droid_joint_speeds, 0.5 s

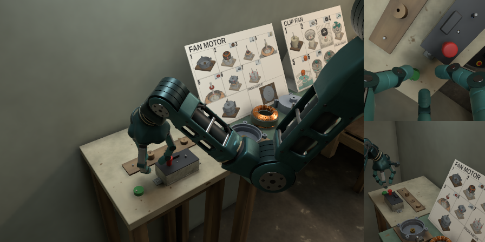R joints -37 16 116 -24 -94 -154, 441 205 89, 6 -1 -100, -100 -1 -6, 35, tips 0 -26 152, 22 13 152, -22 13 153. Torso joints 704. Base. Camera -24 519 606, 61 -55 -57, -68 -74 -1

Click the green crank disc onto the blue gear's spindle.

[-0.14, 0.13, -0.54, -0.15, 0.13, 0.49, 0.77, 0.000, 0.000, 0.000, 0.000, 0.000, 0.000, 0.000, 0.000, 0.000, 0.000, 0.000, 0.000, 0.000]
